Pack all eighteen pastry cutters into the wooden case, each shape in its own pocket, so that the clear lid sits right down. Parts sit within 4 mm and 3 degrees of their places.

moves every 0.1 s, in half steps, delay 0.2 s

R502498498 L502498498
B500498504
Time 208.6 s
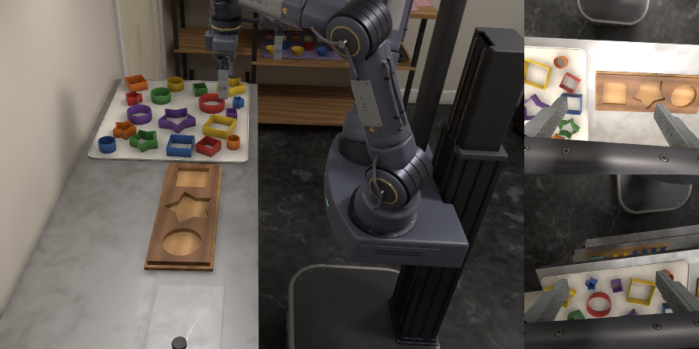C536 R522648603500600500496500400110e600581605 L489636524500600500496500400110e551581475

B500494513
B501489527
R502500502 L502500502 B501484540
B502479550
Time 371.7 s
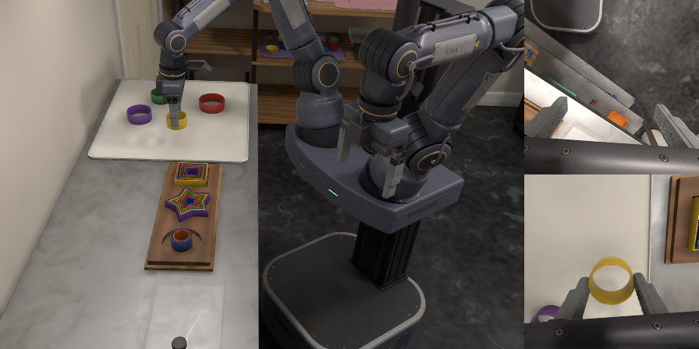C536 R454683559500600501502501400055e509585600 L556636439500600500554500416110e620579484

R517500393
R518498391
R517498395
R517498395
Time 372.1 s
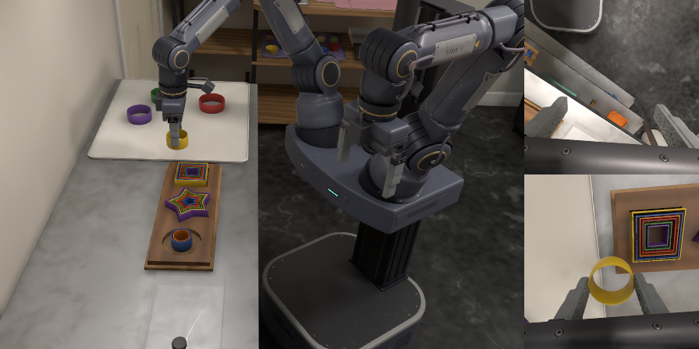C536 R457683535500600501503501400055e505587588 L556636439500600500554500416110e621579484

R517500395
R517500393
R517498393
R518498391
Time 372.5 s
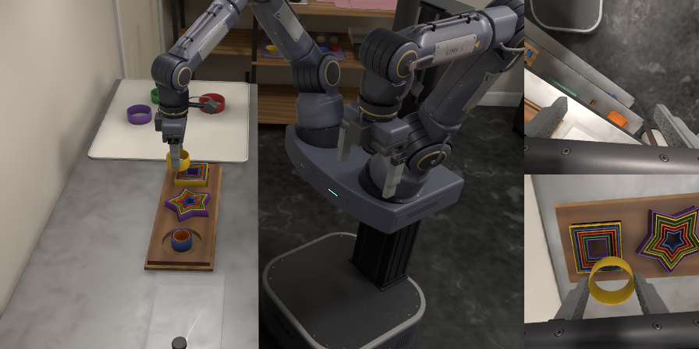C536 R461683512500600501503501400055e502592573 L556636439500600500554500416110e621579484

R517500393
R517500395
R518500393
R517504395
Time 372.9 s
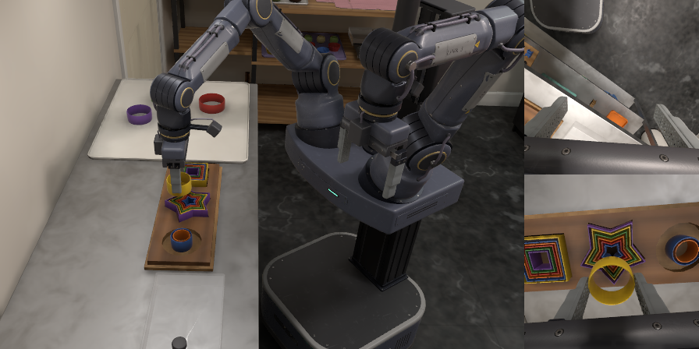C536 R464683488500600501503501400055e501601555 L556636439500600500554500416110e621579484

R515510405
R511516425
R508522448
R504522474
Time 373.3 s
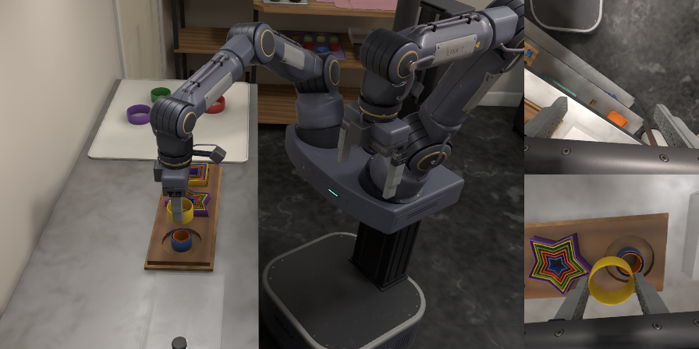C536 R468685466500600501503501400055e503615537 L556636439500600500554500416110e621579484

R501512492
hold
R500498502
hold
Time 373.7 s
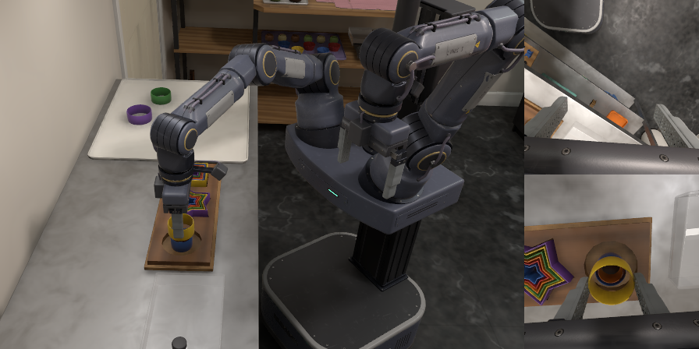C536 R468688460500600500503500400055e505625530 L556636439500600500554500416110e621579484

hold
hold
hold
R502498504
R500498506
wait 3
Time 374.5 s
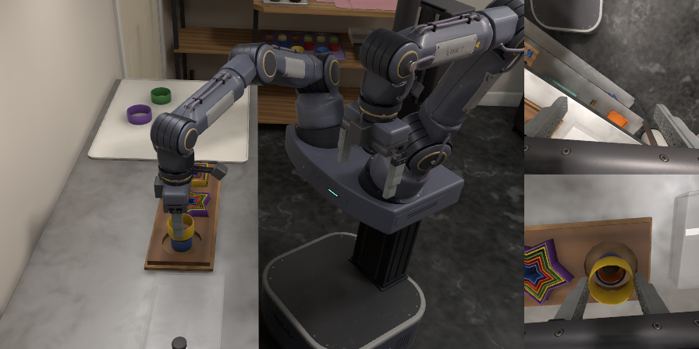C536 R468688460500600500503500400055e504624530 L556636439500600500554500416110e621579484

R502506504
R502512504
R500518504
R500520504
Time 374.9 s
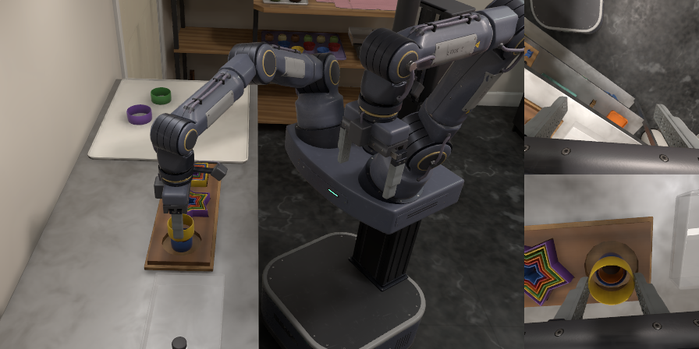C536 R468690461500600500503500400055e504624530 L556636439500600500554500416110e621579484

R500524504
R502524502
R502524502
R502518502
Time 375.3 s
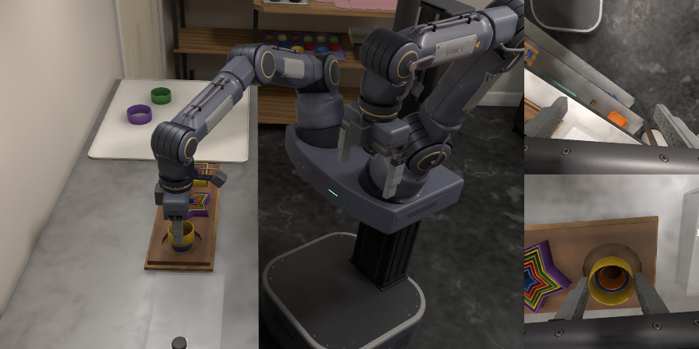C536 R468695461500600500503500400055e504625530 L556636439500600500554500416110e621579484

R500514502
R500508502
hold
hold
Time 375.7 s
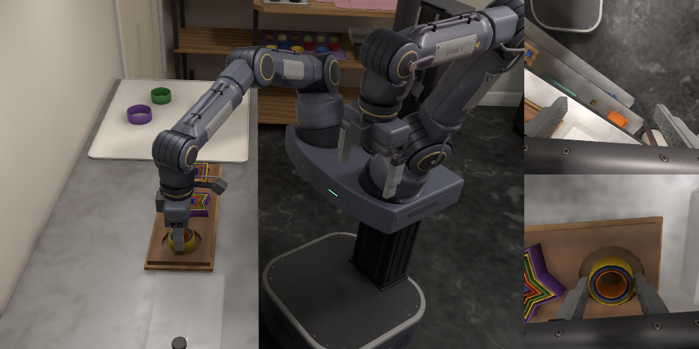C536 R468699461500600500503500400055e503627530 L556636439500600500554500416110e621579484

R502500504500500500510
R502500504500500500509
hold
R500500502
hold
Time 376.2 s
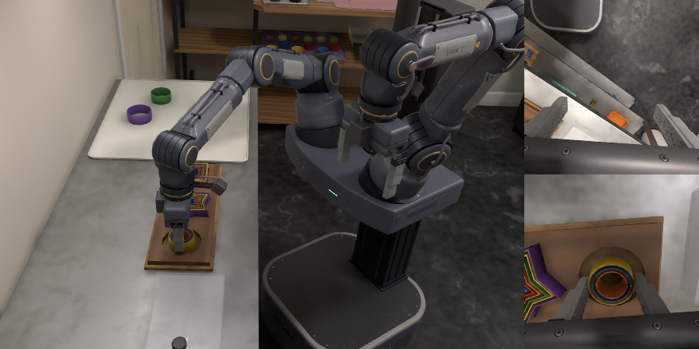C536 R468699461500600500503500400062e503626530 L556636439500600500554500416110e621579484

hold
hold
hold
R502480502
R500462504
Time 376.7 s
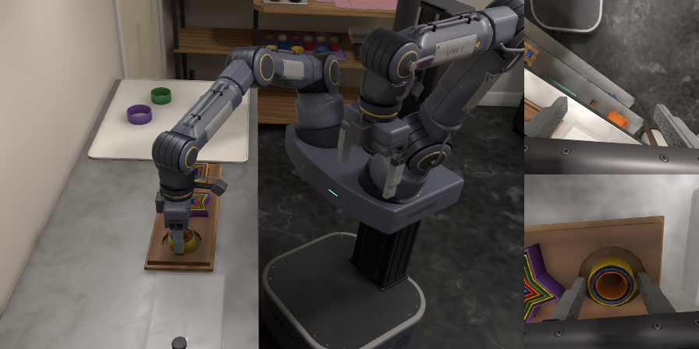C536 R468699461500600500503500400064e503627530 L556636439500600500554500416110e621579484

R497444518
R494436536
R488444563
R482460589500500500514
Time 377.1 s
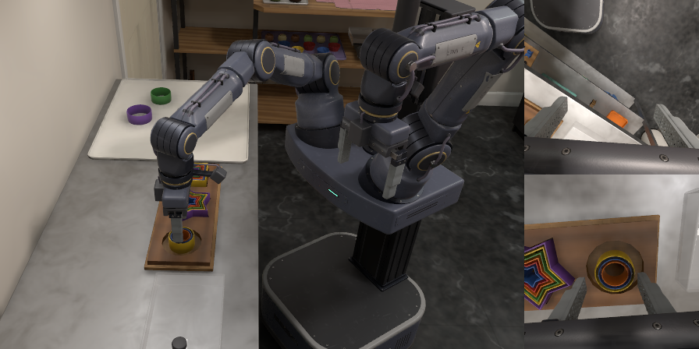C536 R468690463500600500503500400064e504623531 L556636439500600500554500416110e621579484

R479478603e480430585
R479490607
R476496609
R476498609
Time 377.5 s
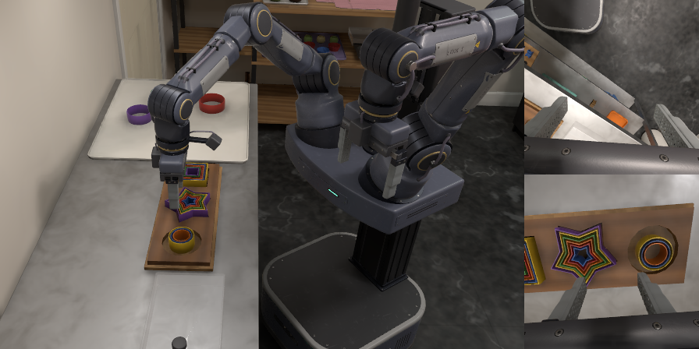C536 R464683481500600500503500400064e501607546 L556636439500600500554500416110e621579484

R479498607
R479498605
R477498607
R479498605
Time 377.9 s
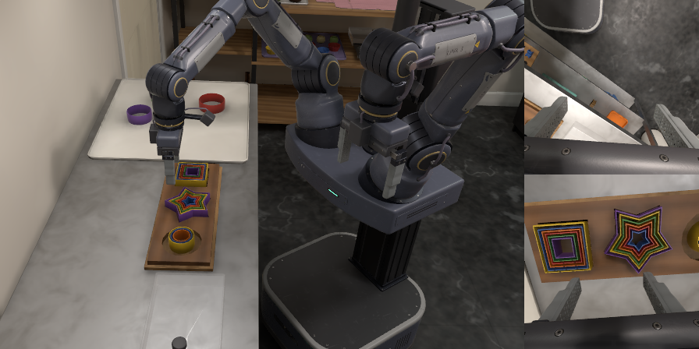C536 R459683504500600500503500400078e500597563 L556636439500600500554500416110e621579484

R479498607
R479498607
R477500605
R477500607
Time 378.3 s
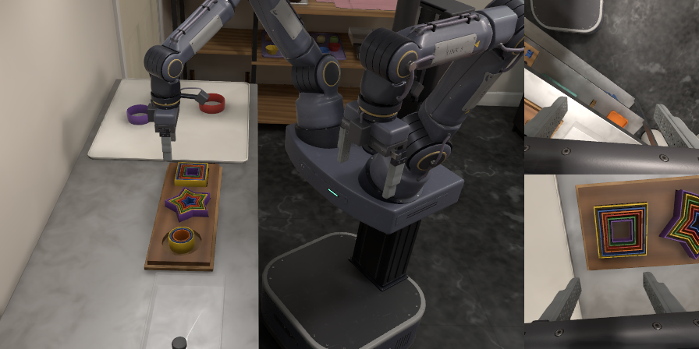C536 R454683527500600500503500400078e501591579 L556636439500600500554500416110e621579484

R479498607
R479498605
R479498605
R479498603
